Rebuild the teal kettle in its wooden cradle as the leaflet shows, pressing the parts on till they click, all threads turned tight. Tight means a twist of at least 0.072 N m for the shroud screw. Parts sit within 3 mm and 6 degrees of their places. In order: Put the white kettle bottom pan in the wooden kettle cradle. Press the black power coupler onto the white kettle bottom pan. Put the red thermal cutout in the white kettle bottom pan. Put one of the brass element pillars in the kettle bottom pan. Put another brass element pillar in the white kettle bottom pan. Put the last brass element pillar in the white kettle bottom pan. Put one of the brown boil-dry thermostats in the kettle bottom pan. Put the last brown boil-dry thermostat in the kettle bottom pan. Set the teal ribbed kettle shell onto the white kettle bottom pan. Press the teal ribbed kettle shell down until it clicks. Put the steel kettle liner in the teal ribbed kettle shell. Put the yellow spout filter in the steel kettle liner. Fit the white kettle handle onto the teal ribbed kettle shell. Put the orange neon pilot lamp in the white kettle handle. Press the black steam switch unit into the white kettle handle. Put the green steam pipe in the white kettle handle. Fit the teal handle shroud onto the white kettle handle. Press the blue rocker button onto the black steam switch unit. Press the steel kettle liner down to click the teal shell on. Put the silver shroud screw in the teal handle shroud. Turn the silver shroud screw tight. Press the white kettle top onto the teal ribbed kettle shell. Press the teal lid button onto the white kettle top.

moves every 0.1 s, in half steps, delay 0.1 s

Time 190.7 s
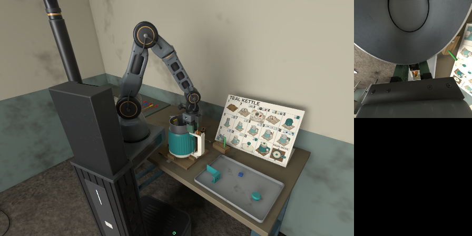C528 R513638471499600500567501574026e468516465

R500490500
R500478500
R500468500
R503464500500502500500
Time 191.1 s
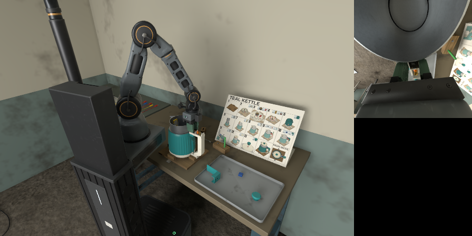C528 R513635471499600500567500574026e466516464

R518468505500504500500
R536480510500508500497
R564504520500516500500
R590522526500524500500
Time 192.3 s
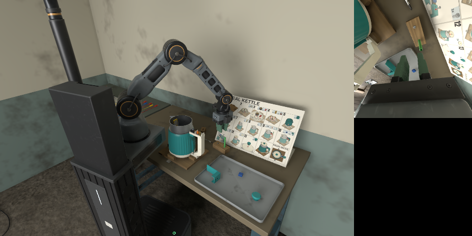C528 R556648483499600500590501544023e497538472

R514524503501504499500
R506508500
hold
hold
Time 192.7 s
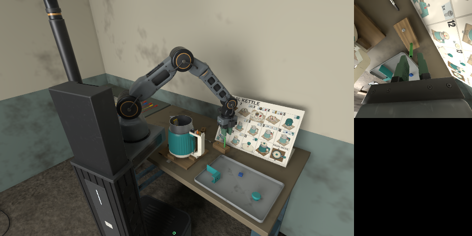C528 R561654484499600500592500540023e502544473

hold
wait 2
R495516494
R491530490499500499500
R492534491
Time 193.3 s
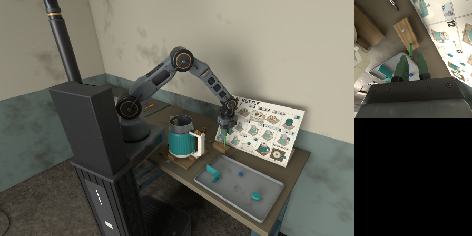C528 R560655484500600500592500540023e502545473

R496528498
hold
R501504501
hold
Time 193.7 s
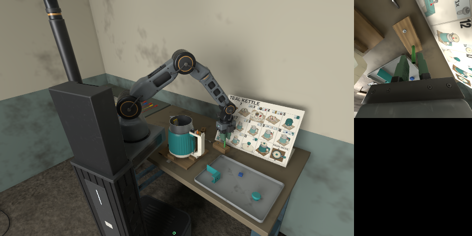C528 R559661483500600499592500540023e504547473

R500500500500500500485
hold
hold
hold
hold
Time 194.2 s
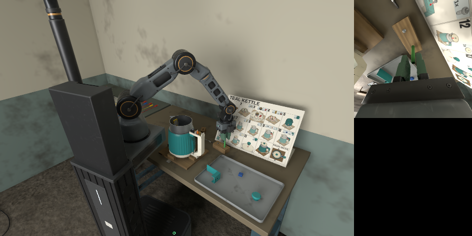C528 R559661483500600500592500540013e504547473

R500500500500500500497
hold
hold
R500484500
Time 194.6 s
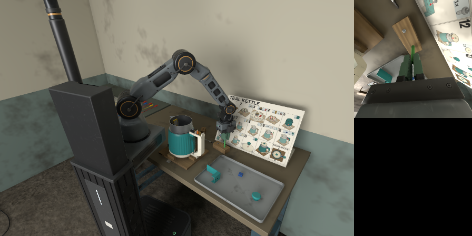C528 R559661483500600500592500540008e504547473

R500466500
R500456500
R499456499
R496452498
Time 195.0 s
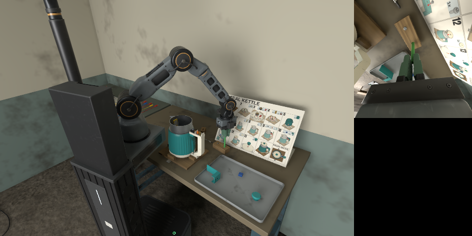C528 R559654483501600500592500540008e502544472

R490444495500502500500
R475426485501508501500
R459406473501514501500
R442400464500518500500
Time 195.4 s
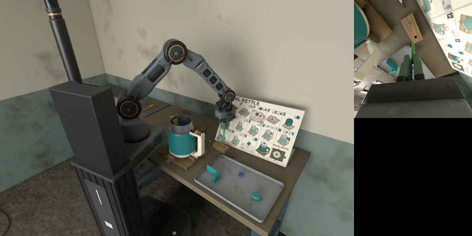C528 R556640481500600500593500537008e495535471

R432406459500520500500
R425416455500522500500
R421422450499524501500
R416428447500524503500
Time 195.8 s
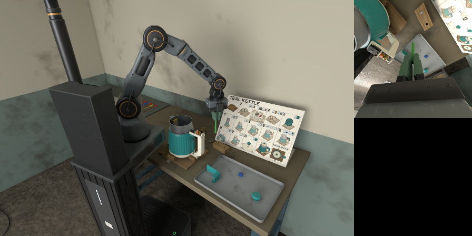C528 R539619470501600500598499520008e471518464

R416440447500524503500
R430468456499522501500
R452494471499516501500
R478504485
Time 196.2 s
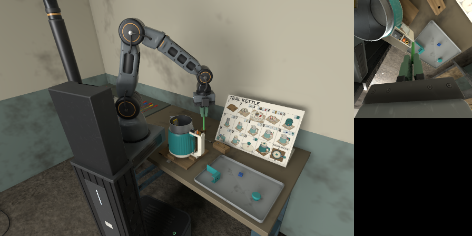C528 R525611462501600500600499506008e456513461

hold
R499500499
hold
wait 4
R500514500
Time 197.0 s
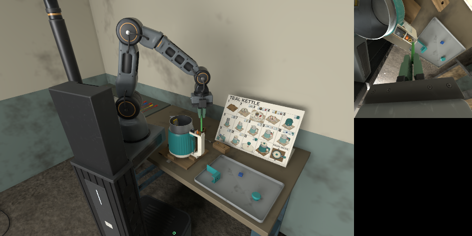C528 R523611461500600500600500504008e454512461

R499528499
R499532499
R500526500
R500520500
